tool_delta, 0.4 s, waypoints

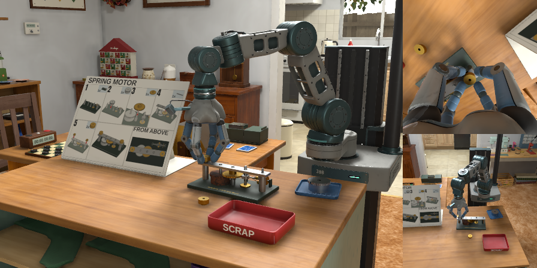R 8 339 1205, 0 100 0, 44 0 90, 33, tips 0 -26 158, 26 0 157, 0 26 158, -25 0 158. Base. Camera 423, 0 23 97, 100 1 0

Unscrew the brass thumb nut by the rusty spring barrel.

R500500500501500512476t500506500i492500500m500492500r507500500
